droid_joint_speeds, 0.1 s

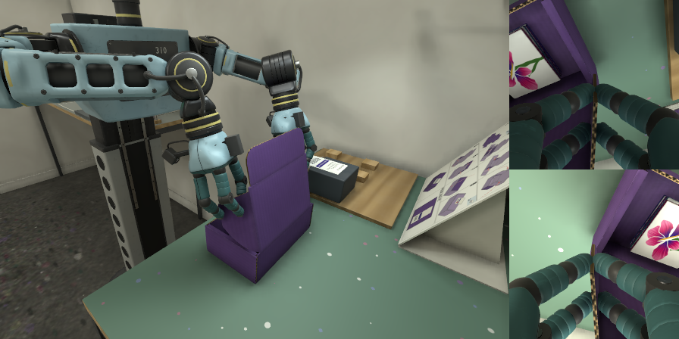R joints 91 41 -92 102 74 -77 -51, 548 -136 153, 34 4 -94, -38 92 -10, 0, tips 18 -7 130, 19 6 131, -19 8 131, -19 -5 131. L joints 73 31 -70 99 60 -91 -52, 547 93 153, 34 -4 -94, 37 92 10, 0, tips 18 7 130, 19 -6 131, -19 -8 131, -19 6 130. Torso joints 697. Base. Camera 804 -395 416, -55 70 -45, 78 63 3

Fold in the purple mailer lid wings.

[-0.20, 0.02, -0.06, 0.52, -0.86, -0.06, 1.70, 1.00, 0.000, 0.000, 0.000, 0.000, 0.000, 0.000, 0.000, 0.000, 0.000, 0.000, 0.000, 0.000, -0.27, 0.01, -0.08, 0.50, -0.77, -0.03, 1.42, 1.00, 0.000, 0.000, 0.000, 0.000, 0.000, 0.000, 0.000, 0.000, 0.000, 0.000, 0.000, 0.000, 0.000, 0.000, 0.000, 0.00]
